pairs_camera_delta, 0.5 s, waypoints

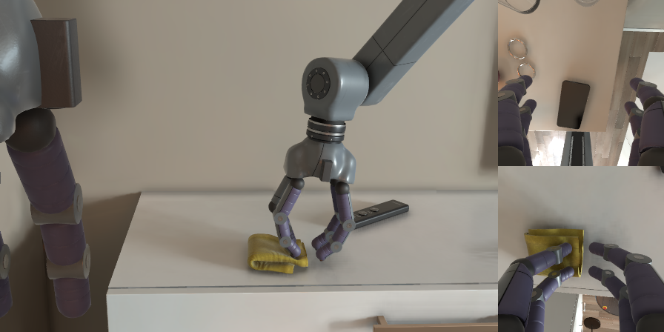R 95 128 1003, -13 96 25, 99 11 10, 26, tips 22 -23 176, 22 22 176, -22 22 176, -22 -22 176. L -117 96 259, -1 96 29, -5 -29 96, 151, tips 22 88 176, 22 -88 176, -22 -88 176, -22 88 176. Camera 444, 1 -96 -29

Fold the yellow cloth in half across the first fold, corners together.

R: position x=-4 y=-10 z=-4 rotation rx=+0.1 ry=-0.1 rz=+0.3 grip=+1 thumb thumb_x=+0 thumb_y=-1 thumb_z=+0 index index_x=+0 index_y=+1 index_z=+0 middle middle_x=+0 middle_y=+0 middle_z=+0 ring ring_x=+0 ring_y=-1 ring_z=+0 | L: position x=+0 y=+0 z=+0
